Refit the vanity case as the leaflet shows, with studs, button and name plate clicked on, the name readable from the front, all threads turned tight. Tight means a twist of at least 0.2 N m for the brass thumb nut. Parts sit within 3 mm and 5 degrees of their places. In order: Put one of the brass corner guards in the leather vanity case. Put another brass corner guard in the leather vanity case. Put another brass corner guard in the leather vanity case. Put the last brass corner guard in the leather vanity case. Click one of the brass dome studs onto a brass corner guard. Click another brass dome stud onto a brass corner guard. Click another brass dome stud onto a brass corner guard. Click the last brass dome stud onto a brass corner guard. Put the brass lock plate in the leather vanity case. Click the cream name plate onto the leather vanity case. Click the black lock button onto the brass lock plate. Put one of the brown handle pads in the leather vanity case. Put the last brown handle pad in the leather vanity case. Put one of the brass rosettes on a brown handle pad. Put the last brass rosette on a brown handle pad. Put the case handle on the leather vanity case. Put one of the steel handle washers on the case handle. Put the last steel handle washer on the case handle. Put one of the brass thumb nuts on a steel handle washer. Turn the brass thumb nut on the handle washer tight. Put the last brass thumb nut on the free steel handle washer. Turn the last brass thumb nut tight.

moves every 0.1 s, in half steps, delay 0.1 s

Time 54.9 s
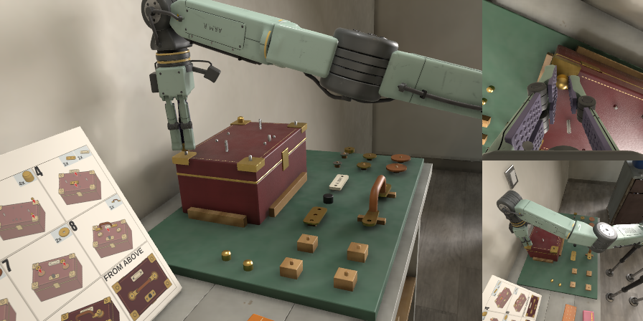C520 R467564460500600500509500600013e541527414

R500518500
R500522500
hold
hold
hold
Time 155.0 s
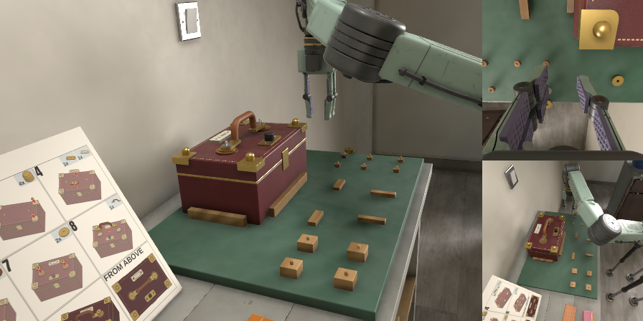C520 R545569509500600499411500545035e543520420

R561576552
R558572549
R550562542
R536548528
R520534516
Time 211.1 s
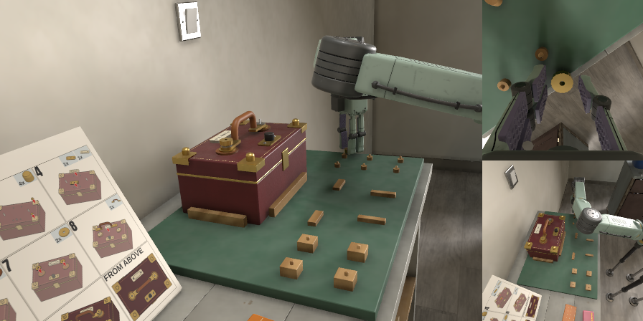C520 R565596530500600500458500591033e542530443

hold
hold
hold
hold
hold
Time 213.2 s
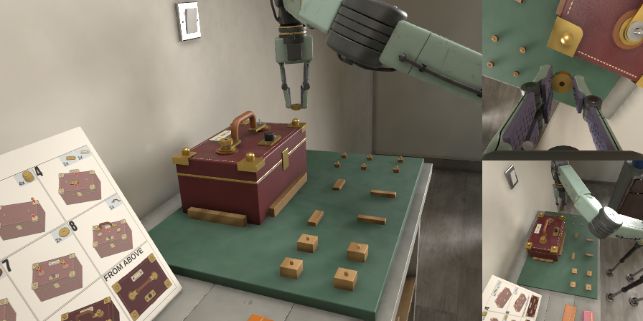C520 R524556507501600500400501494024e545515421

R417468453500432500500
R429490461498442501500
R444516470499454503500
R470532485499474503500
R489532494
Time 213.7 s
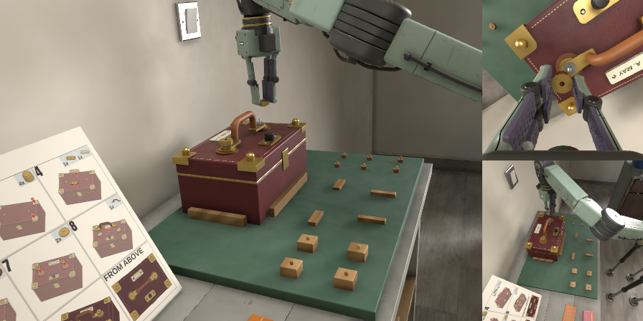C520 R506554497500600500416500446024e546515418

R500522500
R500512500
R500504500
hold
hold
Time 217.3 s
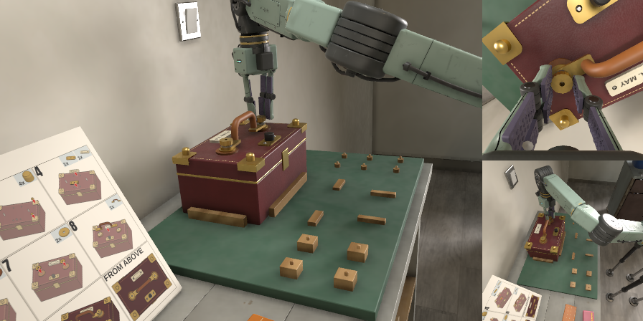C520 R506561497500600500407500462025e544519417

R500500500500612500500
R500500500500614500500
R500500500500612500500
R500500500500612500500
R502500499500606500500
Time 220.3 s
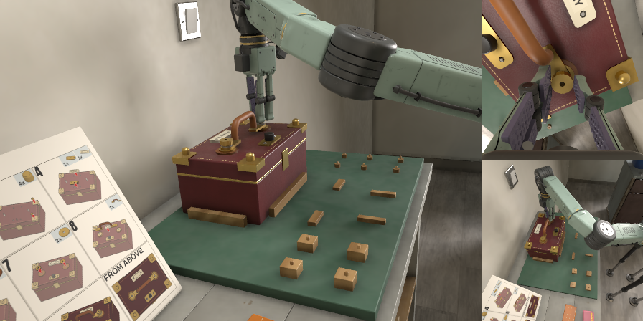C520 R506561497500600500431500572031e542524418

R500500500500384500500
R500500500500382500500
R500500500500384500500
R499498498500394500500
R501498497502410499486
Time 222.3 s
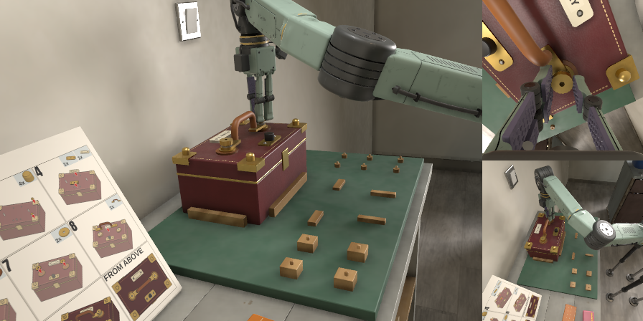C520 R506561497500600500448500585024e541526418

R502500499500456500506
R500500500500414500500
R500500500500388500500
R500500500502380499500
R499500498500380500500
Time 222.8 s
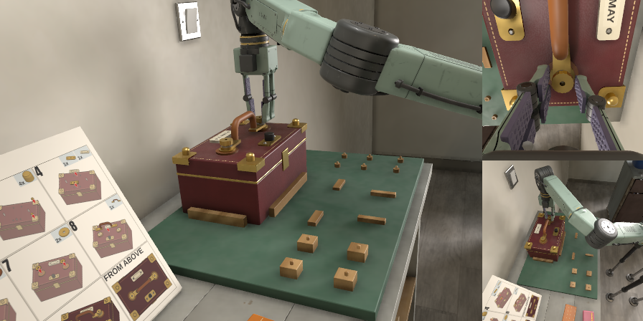C520 R506561497500600500405500530030e542523417

R499500498500382500500
R500500500500394500500
R500500500502412499487
R500500500500442500500
R499500498500476500500
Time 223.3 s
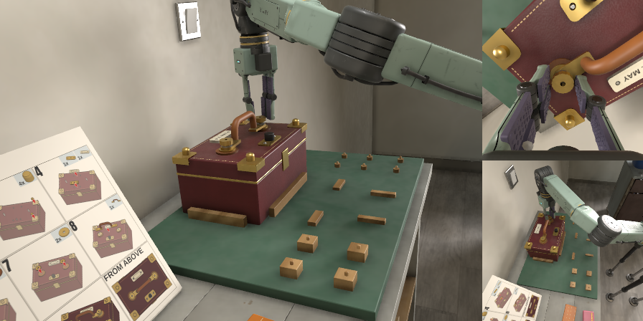C520 R506561497500600500414500449030e544519417

R500498500500532500500
R500500500500582500500
R500500500500606500500
R501502502500614500500
R501502502500612500500
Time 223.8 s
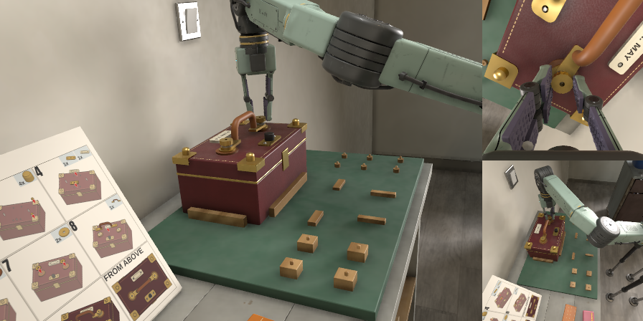C520 R506561496500600500401500511025e543522417

R501502502500614500500
R501502502500614500490
R501502502500608500500
R500502500500568500500
R502502499500518500510
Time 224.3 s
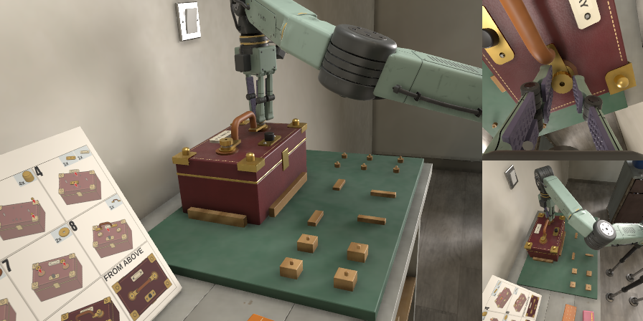C520 R506561497500600500446500584024e541526418

R502502499500460500506
R500500500500414500500
R500498500500388500500
R500500500500380500500
R499500498500380500500
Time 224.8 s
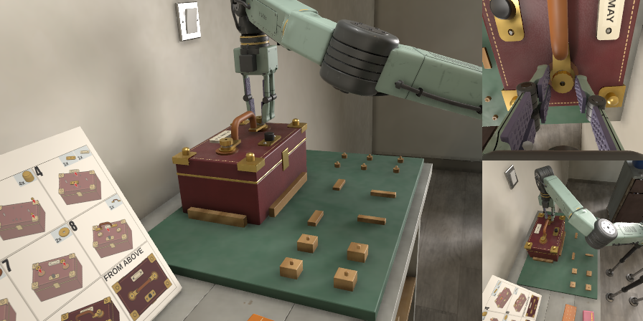C520 R506561497500600500404500529030e542523417

R500500500502384499500
R500500500502394499500
R500500500500412500486
R499500498500444500500
hold
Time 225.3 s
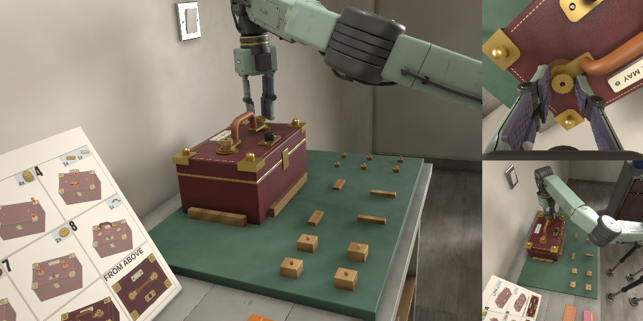C520 R506561497500600500414500449025e544519417

R500500500500532500500
R500500500500582500500
R500500500500610500500
R500500500500614500500
R500500500500612500500
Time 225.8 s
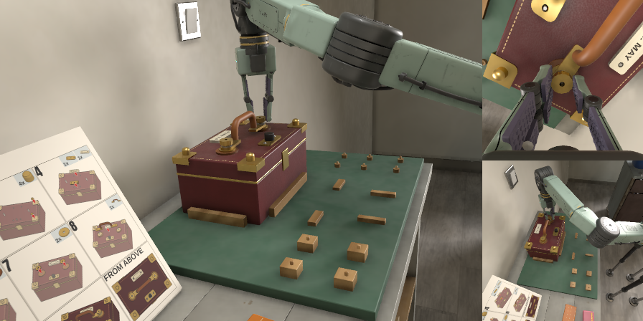C520 R506561497500600500401500511024e542522417

R500500500500614500500
R500500500500612500500
R500500500500604500500
R500500500500566500500
R500498500500520500510
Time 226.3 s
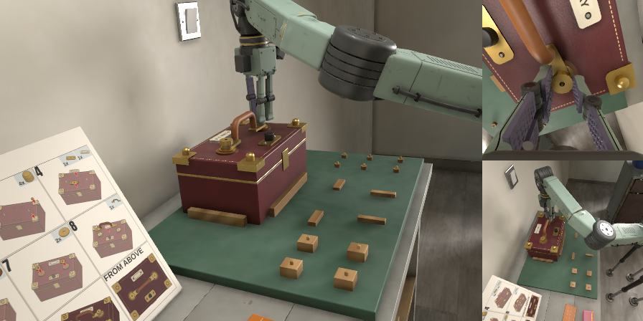C520 R506561497500600500446500584024e541526418

R500498500500462500506
R500500500500414500500
R500500500500386500500
R500500500500382500500
R500500500500380500500
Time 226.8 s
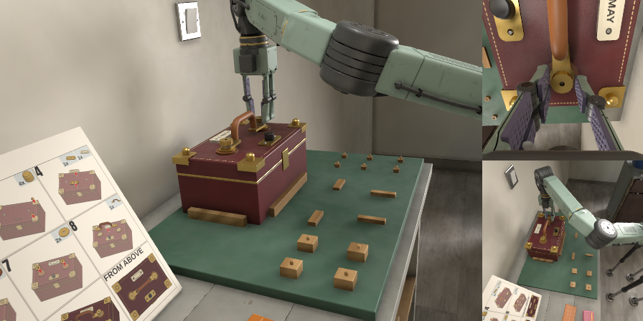C520 R506561497500600500405500530030e542523417

R502500499500384500500
R499500498500396500500
R499500498500412500487
R500500500500440500500
hold
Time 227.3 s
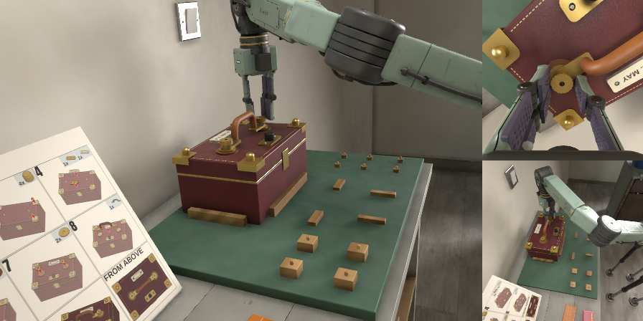C520 R506561497500600500414500449025e544519417

R500500500500534500500
R500500500500582500500
R500500500500608500500
R500500500500614500490
R500500500500612500500
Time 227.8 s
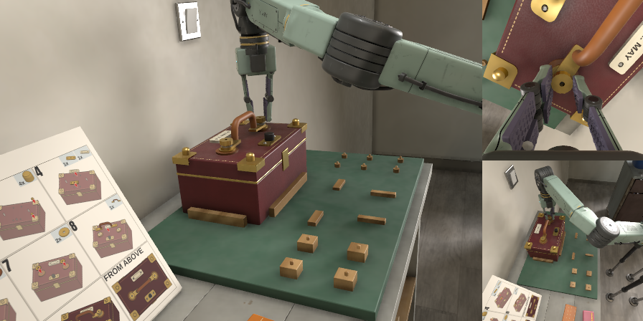C520 R506561497500600500401500511024e542522417

R500500500500614500500
R500500500500612500500
R500500500500604500500
R500500500500568500500
R500500500500522500510
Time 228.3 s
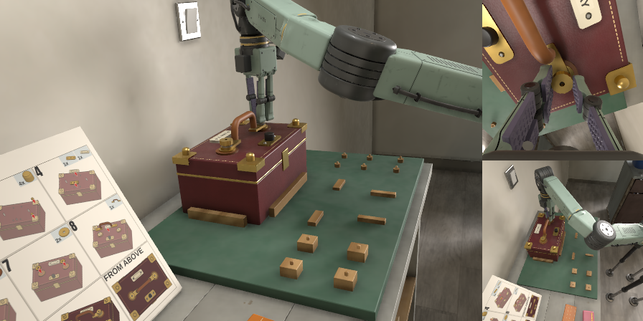C520 R506561497500600500446500584024e541526418

R500500500500460500507
R500500500500414500500
R500498500500390500500
R500500500500380500500
R499500498500380500500
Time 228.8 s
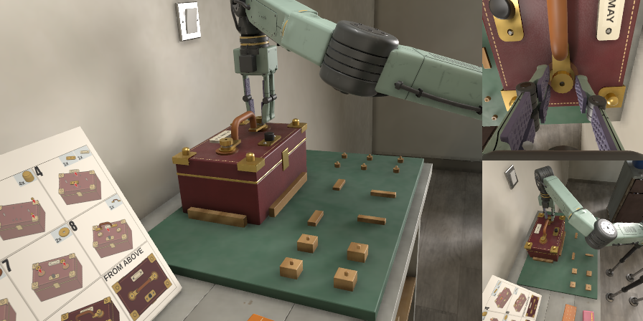C520 R506561497500600500404500529031e542523417

R500500500500384500500
R500500500502394499500
R502500499502414499486
R499500498500442500500
R500500500500476500500
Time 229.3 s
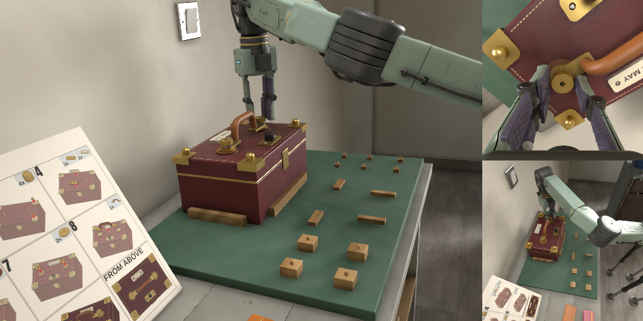C520 R506561496500600500414500449026e544519417

R500500500500532500500
R500498500500582500500
R500498500500608500500
R500498500500614500490
R500500500500612500500
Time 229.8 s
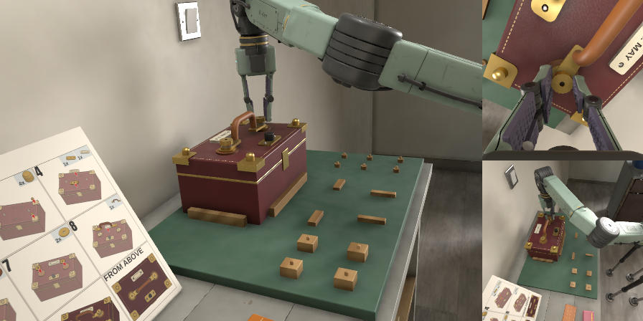C520 R506561497500600500401500512024e542522417

R500500500500610500500
R500500500500612500500
R500498500500604500500
R500498500500570500500
hold
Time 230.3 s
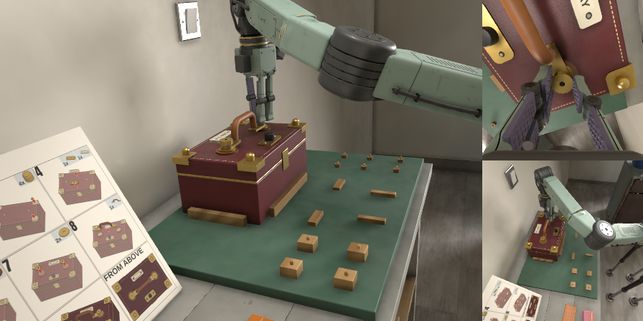C520 R506561497500600500446500584024e541526418

hold
hold
R500498500500456500510
R500498500500410500507
R500500500500386500500
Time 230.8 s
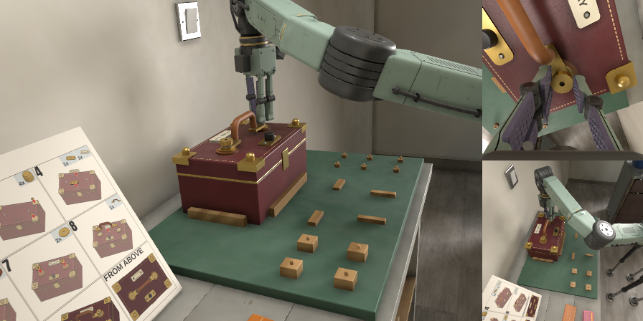C520 R506561497500600500425500566031e541525418

R500502500500382500500
R499500498500382500500
R501500497500382500500
R500500500500396500500
R500500500500414500486
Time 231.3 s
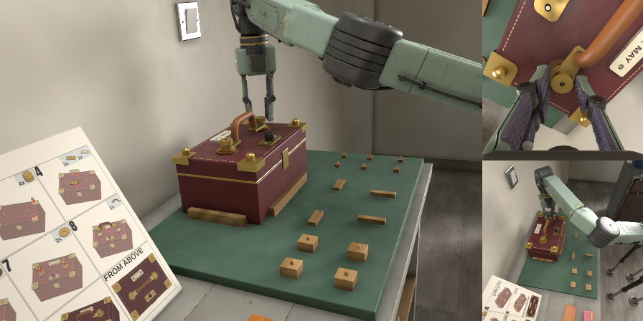C520 R506561496500600500404500471031e543520417

R500500500500440500500
R500500500500474500500
R500500500500532500500
R500500500500582500500
R500500500500608500500
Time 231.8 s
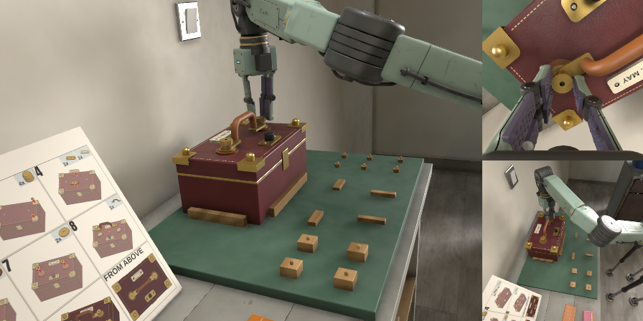C520 R506561497500600500404500472024e543520417

R500500500500612500500
R500500500500612500500
R500500500500612500500
R500500500500612500500
R500500500500606500500
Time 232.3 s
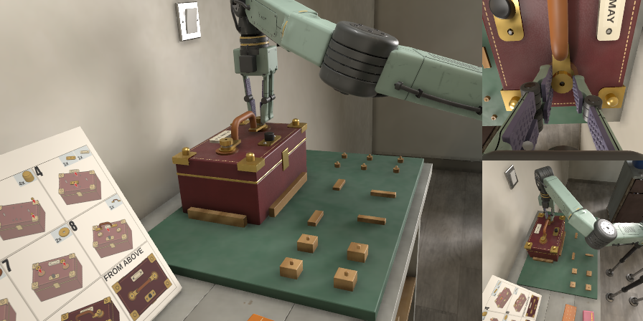C520 R506561497500600500424500565024e541525418

R500500500500570500500
R500500500500522500510
R500500500500460500507
R500500500500414500500
R500500500500390500500
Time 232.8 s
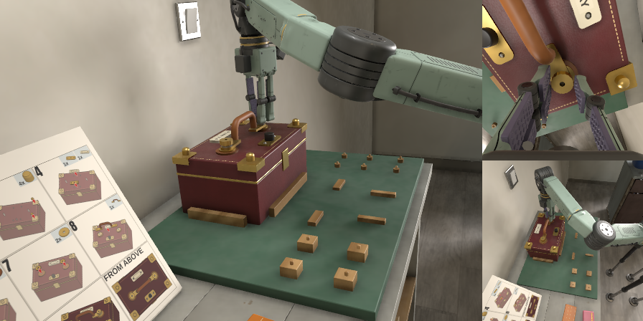C520 R506561497500600500425500566031e541525418

R500500500500384500500
R499500498500382500500
R499498498500384500500
R500500500500392500500
R500500500500410500486
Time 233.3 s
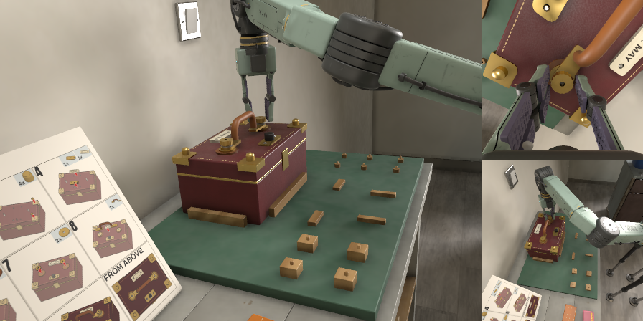C520 R506561497500600499404500471031e543520417

R500500500502442499500
R499500498502476499500
R500500500500532500500
R500500500498582501500
R500500500500608500500
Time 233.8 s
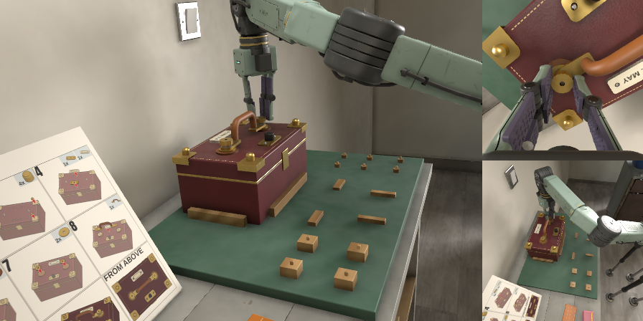C520 R506561497500600500404500472024e543521417

R500500500500612500491
R500500500500614500500
R500500500500614500500
R500500500500612500500
R500500500500606500500
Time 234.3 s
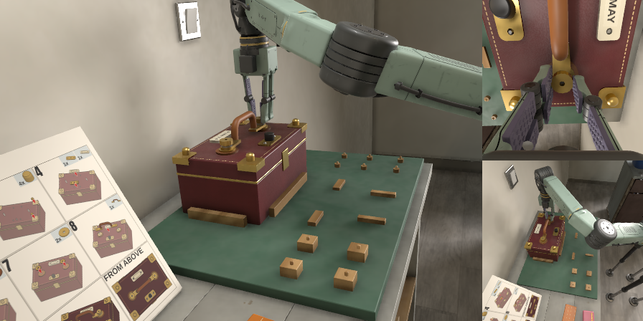C520 R506561497500600500424500565024e541525418

R500500500500570500500
R500500500500522500510
R500500500500460500507
R499500498500414500500
R499498498500390500500
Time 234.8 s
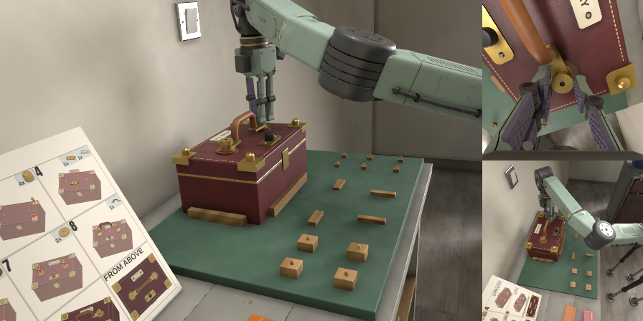C520 R506561497500600500425500567031e541525418

R500500500500380500500
R500500500500378500500
R500500500500384500500
R500500500500396500500
R500500500500414500486
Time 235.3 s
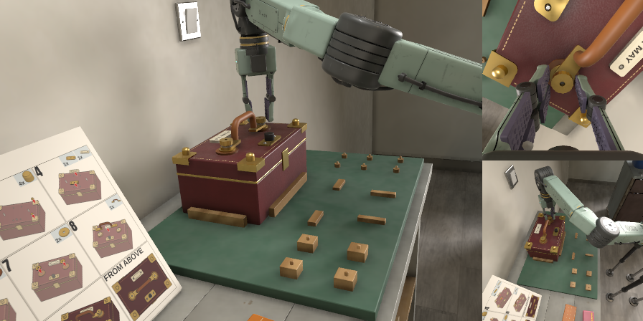C520 R506561497500600500404500471031e543520417

R500500500500442500500
R499500498500476500500
R500500500500532500500
R500500500500582500500
R500500500500610500500
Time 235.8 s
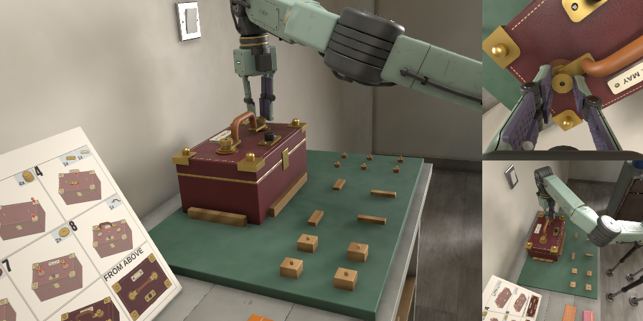C520 R506561497500600500404500472024e543521417

R500500500500612500500
R500500500500612500500
R500500500500614500500
R500500500500614500500
R500500500500606500500
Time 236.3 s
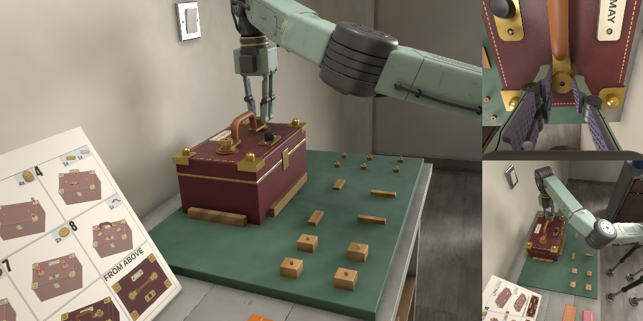C520 R506562497500600500424500565024e541525418

R500500500500570500500
R500500500500522500510
R500500500500460500507
R500500500500414500500
R500498500500390500500
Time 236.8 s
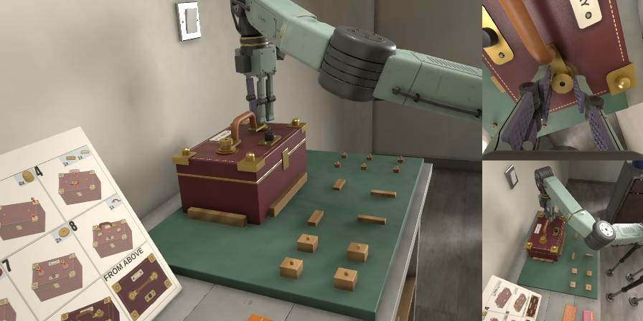C520 R506562497500600500425500566031e541525418

R500500500500382500500
R499500498500378500500
R499500498500384500500
R500500500502396499500
R500500500500412500486
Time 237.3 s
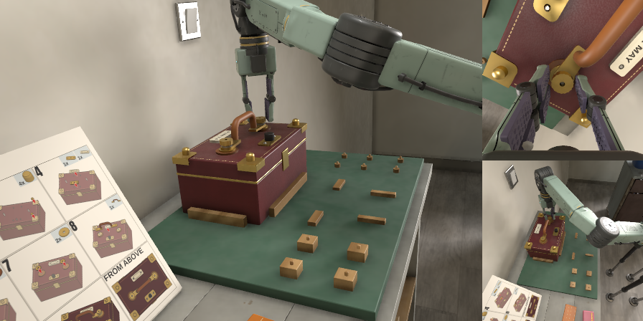C520 R506562497500600500404500471031e543521417

R500500500500442500500
hold
R500500500500532500500
R500500500500582500500
R500500500500610500500
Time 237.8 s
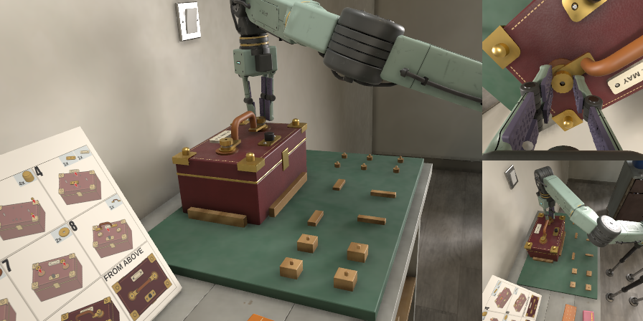C520 R506562497500600500404500471024e543521417

R500500500500614500500
R500500500500614500500
R500500500500612500500
R500500500500614500500
R500500500500604500500
